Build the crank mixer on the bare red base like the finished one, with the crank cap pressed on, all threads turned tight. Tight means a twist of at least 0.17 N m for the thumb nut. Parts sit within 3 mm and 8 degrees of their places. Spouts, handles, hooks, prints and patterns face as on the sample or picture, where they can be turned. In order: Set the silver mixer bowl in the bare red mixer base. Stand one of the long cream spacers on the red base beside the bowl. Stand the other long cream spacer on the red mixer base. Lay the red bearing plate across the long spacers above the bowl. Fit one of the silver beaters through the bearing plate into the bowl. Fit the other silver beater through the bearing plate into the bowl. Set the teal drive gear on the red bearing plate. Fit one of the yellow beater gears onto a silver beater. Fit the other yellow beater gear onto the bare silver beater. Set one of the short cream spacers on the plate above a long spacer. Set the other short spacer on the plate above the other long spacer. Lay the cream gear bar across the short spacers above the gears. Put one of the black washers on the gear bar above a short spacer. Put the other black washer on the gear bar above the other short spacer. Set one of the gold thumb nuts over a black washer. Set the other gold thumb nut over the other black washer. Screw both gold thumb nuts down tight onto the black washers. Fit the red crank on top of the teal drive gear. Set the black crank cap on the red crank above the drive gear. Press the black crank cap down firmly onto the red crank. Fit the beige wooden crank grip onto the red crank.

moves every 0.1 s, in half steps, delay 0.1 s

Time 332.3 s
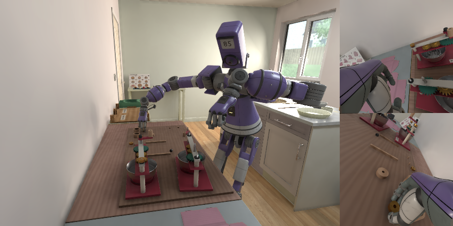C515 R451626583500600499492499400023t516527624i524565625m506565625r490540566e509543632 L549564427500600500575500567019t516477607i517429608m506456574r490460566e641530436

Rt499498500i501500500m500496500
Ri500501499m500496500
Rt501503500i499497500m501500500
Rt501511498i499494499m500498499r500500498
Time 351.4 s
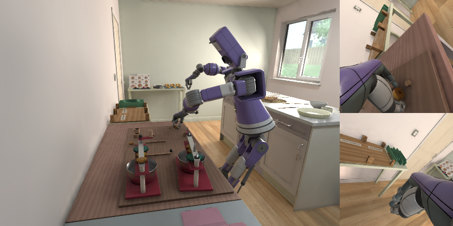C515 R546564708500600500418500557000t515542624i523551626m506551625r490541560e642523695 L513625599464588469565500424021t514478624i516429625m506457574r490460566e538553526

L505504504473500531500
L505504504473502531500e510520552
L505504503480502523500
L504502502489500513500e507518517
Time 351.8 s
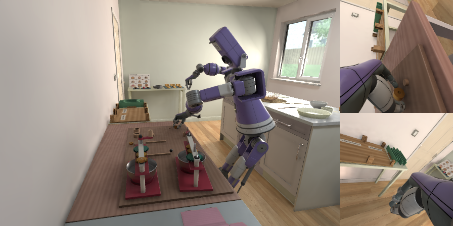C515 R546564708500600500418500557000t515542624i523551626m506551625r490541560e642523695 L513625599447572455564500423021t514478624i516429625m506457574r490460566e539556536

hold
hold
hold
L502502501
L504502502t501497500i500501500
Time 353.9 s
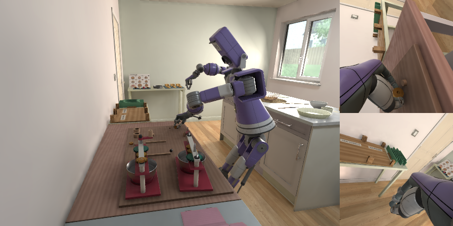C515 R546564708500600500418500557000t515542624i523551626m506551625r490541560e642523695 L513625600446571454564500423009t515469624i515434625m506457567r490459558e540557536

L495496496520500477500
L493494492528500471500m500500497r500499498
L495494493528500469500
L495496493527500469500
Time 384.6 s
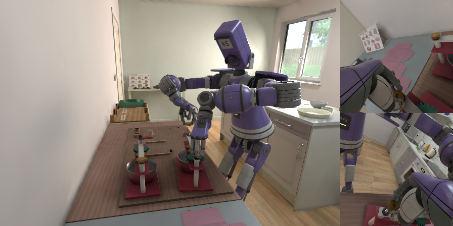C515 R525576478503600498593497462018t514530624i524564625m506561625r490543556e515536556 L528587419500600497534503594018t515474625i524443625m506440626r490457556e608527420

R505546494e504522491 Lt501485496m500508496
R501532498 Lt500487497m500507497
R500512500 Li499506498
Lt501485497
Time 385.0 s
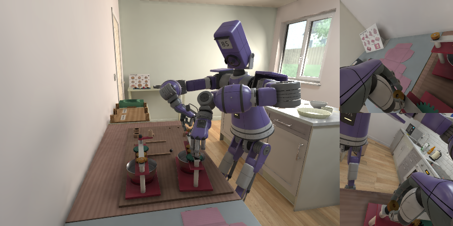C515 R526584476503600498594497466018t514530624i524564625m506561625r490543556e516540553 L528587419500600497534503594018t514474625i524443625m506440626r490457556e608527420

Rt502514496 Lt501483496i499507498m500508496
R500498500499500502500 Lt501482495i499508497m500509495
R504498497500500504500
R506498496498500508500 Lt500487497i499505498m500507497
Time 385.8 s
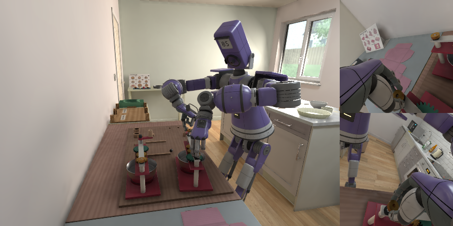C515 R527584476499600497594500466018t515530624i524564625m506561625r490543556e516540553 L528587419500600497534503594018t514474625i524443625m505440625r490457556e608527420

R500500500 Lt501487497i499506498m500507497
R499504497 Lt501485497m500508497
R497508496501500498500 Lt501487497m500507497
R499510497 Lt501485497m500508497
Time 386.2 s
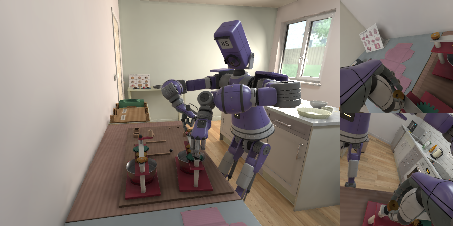C515 R526584475499600498594500466018t515530624i524564625m506561625r490543556e516540553 L528587419500600497534503594018t514474625i524443625m506440625r490457556e608527420

R500510500 Lt501487497m500507497
R500508500
R500504500
hold
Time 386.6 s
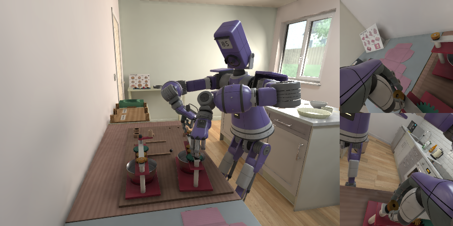C515 R526586475499600498594500466018t515530624i524564625m506561625r490543556e516541553 L528587419500600497534503594018t515474625i524443625m506440626r490457556e608527420

hold
R502504501
R502508501
R502508501
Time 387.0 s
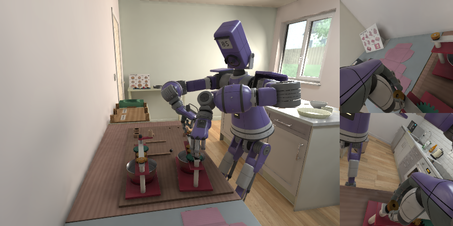C515 R526587476499600498594500466018t515530624i524564625m506561625r490543556e516541553 L528587419500600497534503594018t515474625i524443625m506440626r490457556e608527420

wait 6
Rt501509497i499494498m499496498
hold
hold
Rm500497499
hold
R500498500503500499500 L500500500502500501500
L501500498503500499500
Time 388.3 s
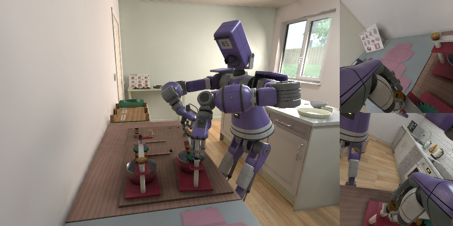C515 R527587476500600498594500466018t515529624i524564625m506561625r490543556e516542552 L528587419499600498534502594018t515474625i524443625m506440626r490457556e608527420

R500500500503500499500 L501500498504500500500
R500500500503524499500t501512497i499494498m500496498 L500502500503522499500
R497500501503568499500t501513497i499493498e477494565 L499502502503564499500t501486496m500508496
R498498504500602500500 L498500504501594498500t501485496
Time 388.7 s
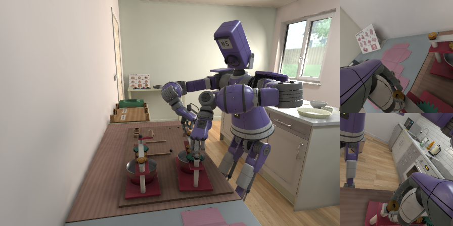C515 R526587476500600500589500455018t515529624i524564625m506561625r490543556e516542553 L528587419500600500544500590018t515475625i524443625m506440625r490457556e610528419

R498498504500608500500t502514497 L500500504500598500500t501483496i499506498
R498500504498604499500t502515496i498492498m500494498 L500500504502596501500t501481495i498507497m499509496
R501498503498594499500e491452549 L501500503502588501500e542502496
R503498504498592499500t502514496i498491497e496458531 L501500503501586503500
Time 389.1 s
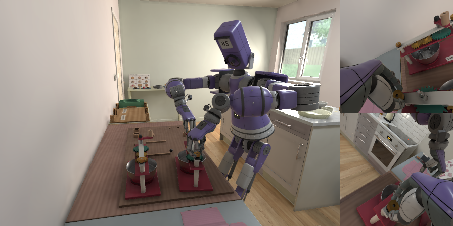C515 R526587476500600500528500404018t515530624i524564625m506561625r490543556e511535572 L528587419501600500593499536018t515474625i524443625m506440625r490457556e625529417

R503500504500588500500i499491497 L501500503501582503500i499508497
R503500504500590500500 L501500503502582501500
R504500502500592500500 L501500503500584500500
R504500502500598500500 L504500502500590500500
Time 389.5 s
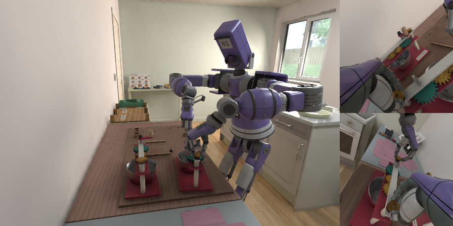C515 R526587477500600500467500406018t514530624i524564625m506562625r490543556e511531572 L528587420500600499598500479018t515474625i524443625m506440625r490457556e624531417

R504498502500610500500 L504500502502600501500
R504498500500616500500e522502410 L504500502503606499500
R504500500502616501500t502512497i499492498 L504500502503606499500t500484496i498507498m500508496
R504498500502580501500t501505499i499497499m500498499 L502500501502574501500t500493499i499503499m500503499
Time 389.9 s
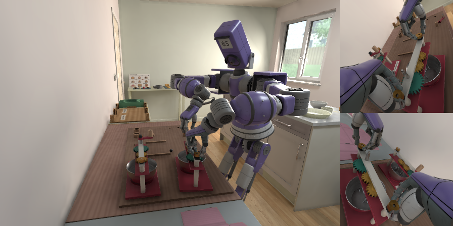C515 R526587477501600499410500457018t514530624i524564625m506561625r490543556e515532556 L529587420500600500560500420018t515474625i525443625m506440625r490457556e610535419

R504498497t501500500i500501500m500501500 L501500498t500501500i500500499m500499500
R504500495t500499500i500502500m500501500 L502500496i500499500
R504500495502496501500t500499500i500502500m500501500 L501500494499496497500t499502500i500499500m500499500
R503500495502464501500t501498500i500502500m500502500e490490524 L501500494499462497500t499502500i500498500m500498500
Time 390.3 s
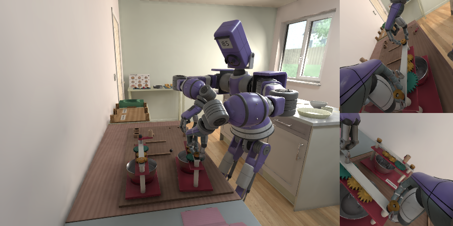C515 R527587477500600499405500469022t514528624i524567625m506564626r490543556e516533552 L529587420499600500549500413022t515476625i525440625m506438626r490457556e607535420

R502500496500422500500t501497500i500503500m500503500 L501500494498420499500t500504500i500496500m500496500
R500500500500402500500i500501500m500502499 L504500497500400500500t500501499i500492499m500494499r500502505
R500500504500398500500e478498581 L504500502500398500500t500499499i499493499m500494499r500501505
R498500504500404500500 L501500503500402500500t500497499i498494499r500501505
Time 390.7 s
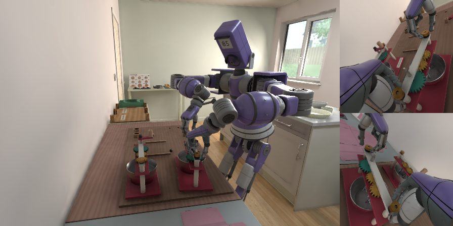C515 R527587476500600500439500421027t515525624i524568625m506567625r490543556e512531566 L529587419501600499590499457031t515477624i525432625m506431625r490459560e622534417

R497500501501410498500e491484554 L499500502499410502500t500498500i499499500m500499500r500501505
R498500499501412498500e498460530 L499498502501414503500i499501501m500501500r500501505
R498500499498416499500m500499500e502460514 L499500502502416501500i500502501
R496500500498420499500m500501500r500499502 L500502500500418500500
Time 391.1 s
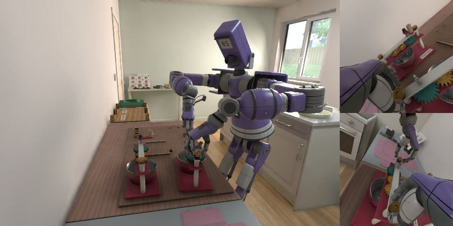C515 R527587477500600501490501401027t515525624i524568625m506567625r490543556e511527572 L529587419500600500600500510031t515476624i524430625m506430625r490460565e627531417

R494498499498422499500 L498498499499420502500
R496502500501418498500r500498505 L497500501499418502500
R500502500500408500500r500499505 L497498501500408500500
R503500499500402500500r500499506 L498498499500402500500
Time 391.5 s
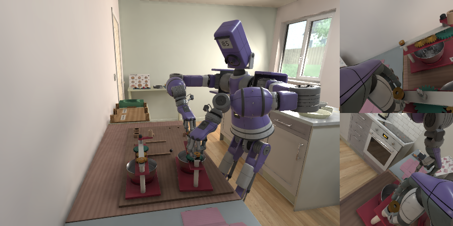C515 R527587477500600501553500415028t515525624i524568625m506568625r490541561e511534569 L529587419500600500572500570030t515476624i524431625m506431625r490460566e620531417

R501500498500394500500r500499504e522528415 L498500499498392499500e409494518
R499500497500384500500r500499503 L498502499498384499500
R499500497500380500500r500500502 L498500499498380499500e391498536
R503500499500392500500t500504500i500497500m500497500 L500502500501392498500t500497500i500504500m500502501
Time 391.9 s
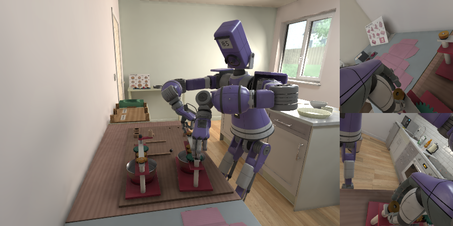C515 R527587476501600500598499478028t515525624i524568625m506568625r490540565e518539549 L529587419499600500501500600030t515476624i524431625m506431625r490460566e601531422

R502498501501434503500t500505500i500495500m500495500 L501500503499434497500t500495500i500505500m500504501
Rt500505500 Li500505500m500505500
R499502502501496503500t500500499i500495500m500495500 L501498503t500496500i500505500m500506500
R500502500502508501500i500495500m500498500 L500498500500510500500t499500500i500502500m500501500
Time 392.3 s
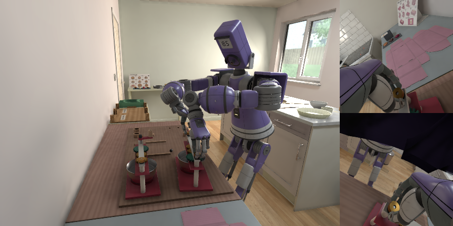C515 R527587476500600500600500507021t515527625i524564625m506564625r490540566e523538540 L529587419500600499472501596022t515472625i524435626m506435626r490460566e594531425

R498502499502550501500t500504499i499500500m501500500e470500552 L500500500502550501500t500494498i499504498m500503498r500500499
R497500501501592503500t501512498i499499499m500498499r500500499 L500500500502592501500t501488496i498507497m500505497r500500497
R498500504499616502500t501516497i499495498m500495498r500500497e444496624 L502500501500614500500t501489497i499505498e597492465
R501500503498616499500t502516496i499491497m500492496 L502500501500614500500t501488497i499506499r500500497
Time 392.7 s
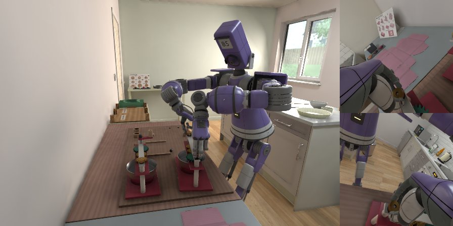C515 R527587476499600501590501456019t514530624i524564626m506564625r490540565e515538555 L529587419500600500525500597020t516470624i524436625m506436625r490459563e607530420

R502500501498610499500r500500497 L502498501502610501500t501487496i499507498m500505498r500500497
R502498501498604499500m500491497r500500497e484444574 L503500499502604501500t501486496i499508498m500506498
R502498501498596499500 L501500498502594501500r500500497
R502498501498584499500i498492498m499492497r500500497 L501500498502584501500
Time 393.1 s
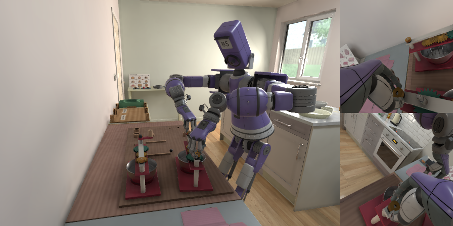C515 R527587477500600501537501407018t514530624i525563625m506563625r490540561e511528571 L529587419500600500583500555019t516470624i524437625m506436625r490459560e623531417

R502500501498576499500 L500500500502576501500r500499497e530496499
R504500502500574500500t503515496r500501497e504470502 L500500500502576501500
R504500500500580500500e498518495 L501500498500580500500
R503500499497584501500e495556487 L501500498500584500500r500499498
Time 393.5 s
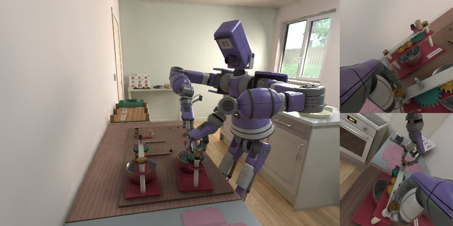C515 R527587477501600501484501401018t514530624i524563625m505563625r490541558e511523572 L529587419500600500600500504019t516470624i524437625m506436625r490458557e627531417

R503498499497590501500t504515496i498491497r500501499e500550469 L501500498500588500500
R503498499499592502500 L500498500502592501500e456532503
R503500499500598500500 L500498500502598501500
R504498497502606501500r500501499 L500500500502606501500
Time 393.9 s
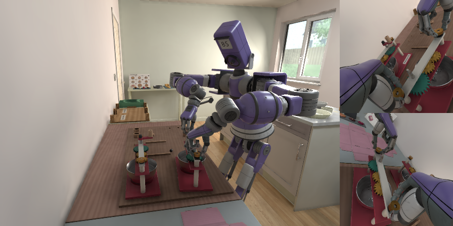C515 R527587477501600500428500431018t514530624i524563625m505563625r490542557e513529563 L529587419500600500583500444019t516470624i524437625m506436625r490458556e619536417

R503498499502602501500e532494409 L500498500500602500500
R503498499501562503500 L499498502500564500500
R503498499501522503500
Lt499487496r500499500
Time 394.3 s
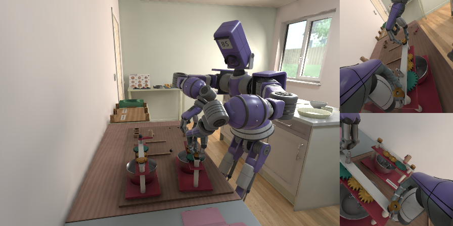C515 R527587477500600500404500472018t514530624i524563625m505563625r490543556e517529551 L529587419500600501548501412019t516470624i524437625m506436625r490458556e606538420

R503498499500500500500 Lm500505498
L500498500500500500500t500486496
hold
hold
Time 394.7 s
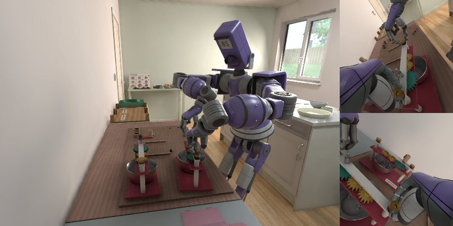C515 R527587477500600499404500472018t514530624i524563625m505563625r490543556e517529551 L529587419500600501548501412019t516470624i524437625m506436625r490457556e606538420

R503498499500498500500t503510497i499494498m500495498 L500498500499498502500t500492498i499504499m500503499
R503498499500488500500t501502500i500499500m500499500 L500500500500490500500t500498500i500501500m500501500
R501500498500452500500t500499500i500501500m500501500e485492539 L500500500498452499500t500501500i500499500m500499500
R501500498500412500500t500498500i500501500m500501500 L500500500498414499500t500501500i500499500m500499500
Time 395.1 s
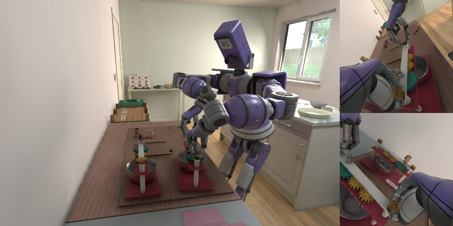C515 R527587476500600499408500460020t514529625i524564626m505565626r490543556e516528554 L529587419500600500558500419021t516472624i525436626m506436625r490457556e609538419

R502498501502394501500t500498500i500502500m500502500 L503500499500396500500t500501500i500498500m500497500
R501500503500398500500t500498500i500503500e481500580 L504500502500398500500t500502500i500498500m500497500
R497500501500404500500t500497500i500503500m500503499 L502500501499402502500t500502500i500498500m500497500
R497500501501406498500m500503499e493486546 L499500502499406502500
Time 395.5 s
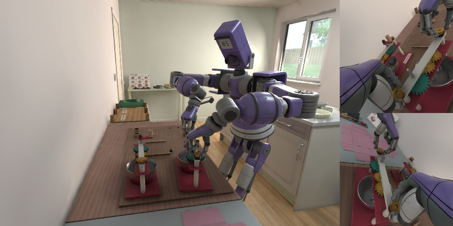C515 R527587477500600500449500414025t514527625i524567626m505567626r490543556e512528566 L529587419501600499595499468026t515473624i525434626m506433625r490457556e623536417

R499502502501408498500m500501500r500499502 L499502502502410501500i500498500r500501501
R497498501498414499500m501500500r500498506 L499500502500412500500r500501503
R496500500498418499500t501500500r500497507 L498498499499414502500i499499500r500502506
R496500498500418500500r500499506e501532485 L498498499499416502500r500502506
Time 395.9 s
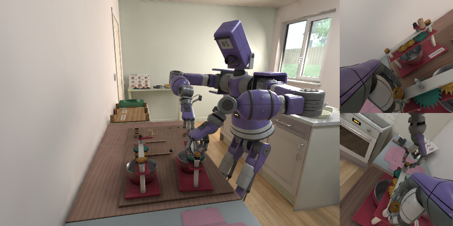C515 R527587477500600500516500401028t514525625i524568626m506568625r490541561e511529573 L529587420500600500593500536028t515474624i525431626m506431625r490458559e626534417

R499500497500410500500r500500504 L498500499500410500500r500501505
R499500497500402500500r500500503e509542449 L498500499500404500500r500501504
R500502500501394498500 L498502499500396500500
R500498500500388500500 L498500499498388499500r500500502
